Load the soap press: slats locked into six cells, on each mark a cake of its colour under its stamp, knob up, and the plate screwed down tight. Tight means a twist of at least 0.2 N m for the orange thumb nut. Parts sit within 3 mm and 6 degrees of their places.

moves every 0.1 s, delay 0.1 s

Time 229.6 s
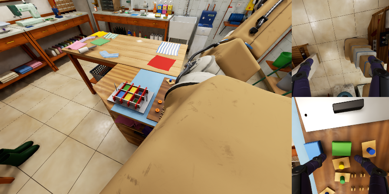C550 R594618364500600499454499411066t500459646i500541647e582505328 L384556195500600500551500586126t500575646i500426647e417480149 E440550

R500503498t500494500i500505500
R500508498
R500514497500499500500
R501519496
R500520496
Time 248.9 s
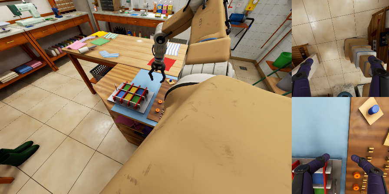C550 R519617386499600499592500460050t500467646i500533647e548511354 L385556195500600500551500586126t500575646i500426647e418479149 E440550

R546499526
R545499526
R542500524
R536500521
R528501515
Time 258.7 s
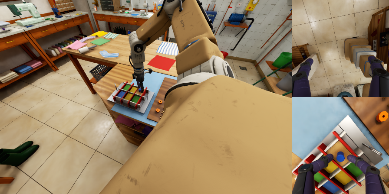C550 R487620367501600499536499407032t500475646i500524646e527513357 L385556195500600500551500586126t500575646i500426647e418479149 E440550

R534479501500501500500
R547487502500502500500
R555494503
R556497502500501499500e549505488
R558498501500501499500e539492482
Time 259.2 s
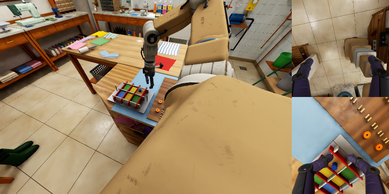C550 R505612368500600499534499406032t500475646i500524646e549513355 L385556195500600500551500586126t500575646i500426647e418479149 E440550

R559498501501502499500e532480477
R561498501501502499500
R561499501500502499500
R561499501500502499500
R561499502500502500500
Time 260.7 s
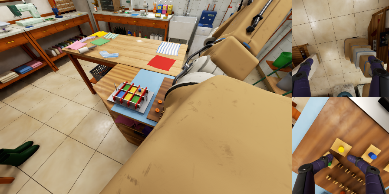C550 R579618371499600500527500404032t500475646i500524646e576504334 L384556195500600500551500586126t500575646i500426647e417479149 E440550

hold
hold
hold
hold
R500499499
R499499499
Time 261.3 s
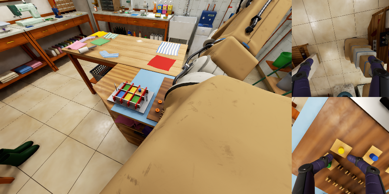C550 R579619371500600500527500404032t500475646i500524646e576505334 L384556195500600500551500586126t500575646i500426647e417479149 E440550

hold
hold
hold
R501505498
R501512497
R501519497
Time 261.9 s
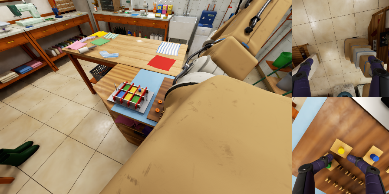C550 R579621371500600500527500404032t500475646i500524646e576506335 L385556195500600500551500586126t500575646i500426647e417479149 E440550

R501522497
R501519498
R501512499
R500505499
hold
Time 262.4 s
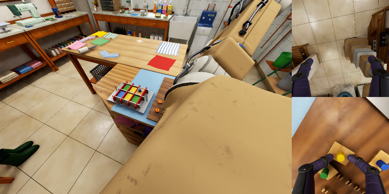C550 R579631371500600500527500404032t500475646i500524646e577513338 L384556195500600500551500586126t500575646i500426647e417479149 E440550

R500499498
hold
Rt500504500i500496500
hold
Rt500504500
Rt500504500i500496500
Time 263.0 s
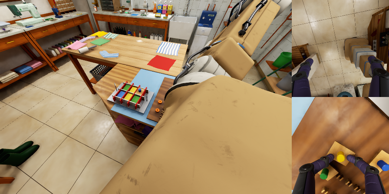C550 R579631371500600500527500404027t500478646i500522646e577513339 L384556195500600500551500586126t500575646i500426647e417479149 E440550

Rt500504500i500496500
Rt500504500
Rt500504500i500496500
Rt500504500i500496500
Rt500503499i500495499
Rt500509496i500486494
Rt500515493i500477489
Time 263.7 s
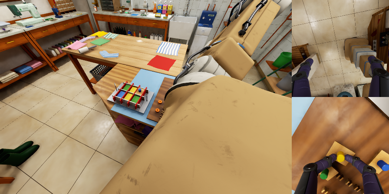C550 R579631371500600500527500404016t500484646i500517647e577513339 L384556195500600500551500586126t500575646i500426647e417479149 E440550

Rt500516492i500476488
R501497499t500516493i500476489
R500492499
R500485499
R496474499
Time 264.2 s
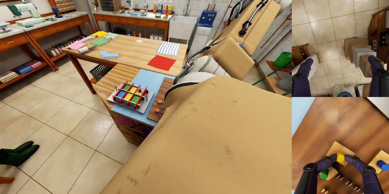C550 R579629371500600500527500404014t500485645i500516646e577511338 L384556195500600500551500586126t500575646i500426647e417479149 E440550

R492464499
R485459499
R478461499
R468466500499501500500
R460470500
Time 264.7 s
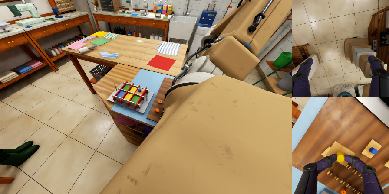C550 R573613371500600500527500404014t500485645i500516646e575501332 L384556195500600500551500586126t500575646i500426647e417479149 E440550

R453478500
R448484500500501501500
R445491501
R446495501500501500500
R444498500499501500500
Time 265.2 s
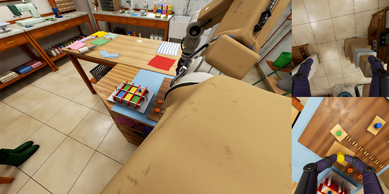C550 R546603372500600500525500403014t500485645i500516646e566496337 L385556195500600500551500586126t500575646i500426647e417479149 E440550

R444499500500502501500
R444499500
R445498501500501501500
R448498501
R455498500500501501500
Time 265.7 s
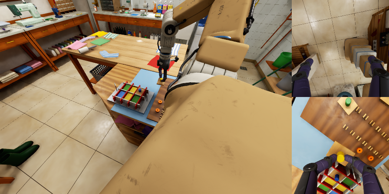C550 R520603373501600500523499403014t500485645i500516646e556501346 L385556195500600500551500586126t500575646i500426647e418479149 E440550

R467498499
R479498499
R490498499
hold
hold
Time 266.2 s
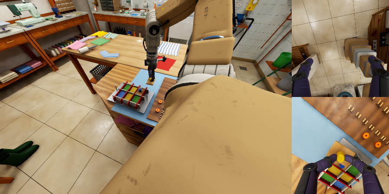C550 R505603374501600499522499402014t500485645i500516646e545502351 L385556195500600500551500586126t500575646i500426647e418479149 E440550

hold
hold
B504503498
B512508495
B521514491
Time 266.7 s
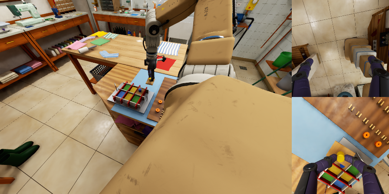C550 R504603374500600499522500402014t500485645i500516646e545502351 L385556195500600500551500586126t500575646i500426647e418479149 E440550

B529519488
B536523485
B541527483
B544529481
B544528481
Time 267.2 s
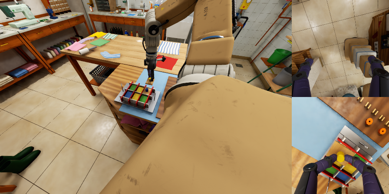C550 R504603374500600499522499402014t500485645i500516646e546502351 L384556195500600500551500586126t500575646i500426647e421480149 E440550

B542527482
B539525484
B533521487
B526517489
B518512492
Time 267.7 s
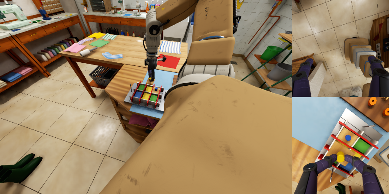C550 R505603374500600500522500402014t500485645i500516646e547502351 L385556195500600500551500586126t500575646i500426647e421479148 E440550

hold
hold
hold
hold
hold
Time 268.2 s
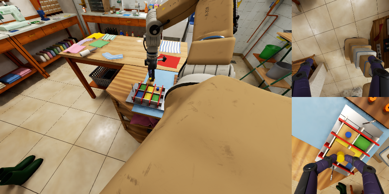C550 R505603374500600500522500402014t500485645i500516646e545502351 L385556195500600500551500586126t500575646i500426647e418479148 E440550

hold
hold
hold
hold
hold
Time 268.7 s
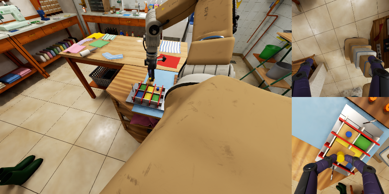C550 R505603374500600499522500402014t500485645i500516646e545502351 L385556195500600500551500586126t500575646i500426647e418479149 E440550

hold
R501504500
R502511500
R502521500
R501526499
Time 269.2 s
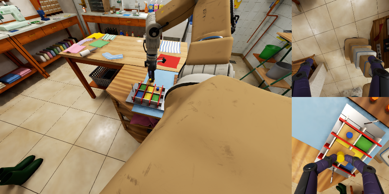C550 R505607374500600499522499402014t500485645i500516646e545504352 L385556195500600500551500586126t500575646i500426647e418479149 E440550

R501523499
R501515499
R501507498
hold
hold
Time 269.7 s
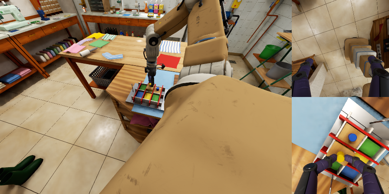C550 R505616374500600499522499402014t500485645i500516646e543510355 L385556195500600500551500586126t500575646i500426647e418479149 E440550

R500498499
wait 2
R500500498501499500500
R499502498501498500500
R499504498500497499500
R500504498
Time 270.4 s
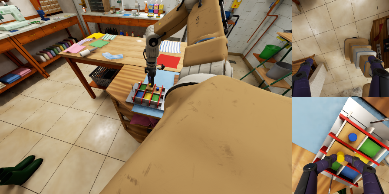C550 R505617374500600500523500403014t500485645i500516646e542510355 L385556195500600500551500586126t500575646i500426647e418479149 E440550

R500504498
R500504498
R501504499
R501504499
R501503499
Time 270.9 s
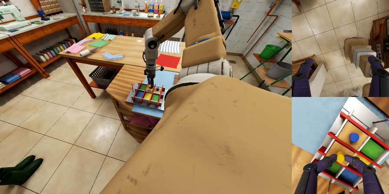C550 R505620374501600500525499403014t500485645i500516646e540512356 L385556195500600500551500586126t500575646i500426647e418479149 E440550

R501503498
R501502498
hold
hold
Rt500511496i500483493
Rt500503499i500495499
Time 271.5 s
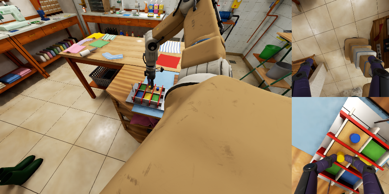C550 R505622374501600500525499403015t500485646i500516646e540513357 L385556195500600500551500586126t500575646i500426647e418479149 E440550

Rt500499500i500501500
Rt500497500i500503500
Rt500494500i500505500
Rt500492500i500507500
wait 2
R500497499
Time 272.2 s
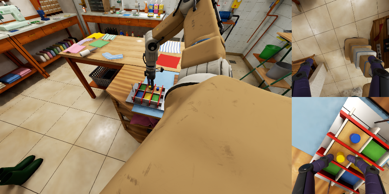C550 R505622374501600500525499403031t500476646i500523646e540513356 L385556195500600500551500586126t500575646i500426647e418479149 E440550

R500492499
R502484499
R511478497
R521475495
R536480493500501500500
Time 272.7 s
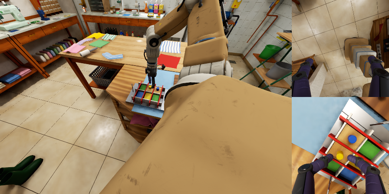C550 R507616374501600500525500403032t500475646i500524646e543510355 L385556195500600500551500586126t500575646i500426647e418479149 E440550

R547489492e536491484
R553495491500501500500e532486480
R556496490500501499500
R558497490500502499500
R557498490
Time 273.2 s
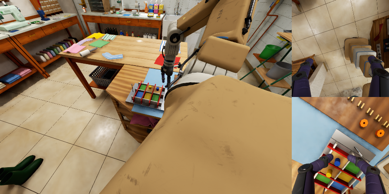C550 R531612370500600500523500403032t500475646i500524646e561503345 L385556195500600500551500586126t500575646i500426647e417479149 E440550

R559499490500502500500
R559499490
R558498490500502500500
R557498490
R556498490500502499500
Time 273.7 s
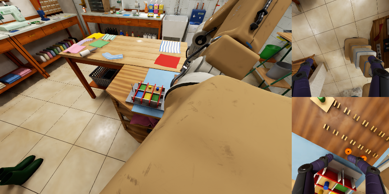C550 R561612365499600500520500402032t500475646i500524646e571497333 L385556195500600500551500586126t500575646i500426647e417479149 E440550

R557498490
R557499490
R558499490501501500500
R558499490501502500500
R556499490
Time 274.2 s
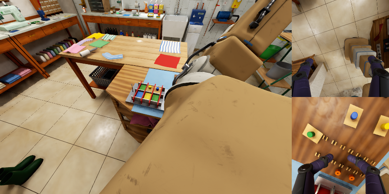C550 R593612360499600501518501402032t500475646i500524646e579497325 L385556195500600500551500586126t500575646i500426647e417479149 E440550

R551501491500502499500
R543503492
R535507494
R527512495
R515514497
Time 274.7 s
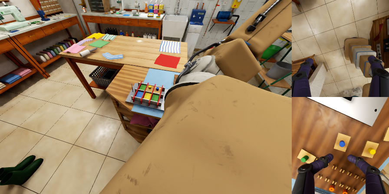C550 R613615357499600500516500401032t500475646i500524646e583503324 L384556195500600500551500586126t500575646i500426647e417479149 E440550

R505513498
R500507499
hold
hold
hold
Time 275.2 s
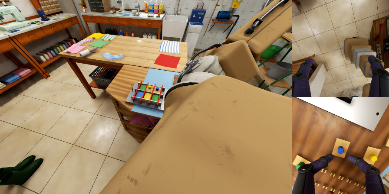C550 R615619357500600500516500401032t500475646i500524646e585508325 L384556195500600500551500586126t500575646i500426647e417479149 E440550

R500505499500501500500
R500512499
R500519499
R501522499
R501519499
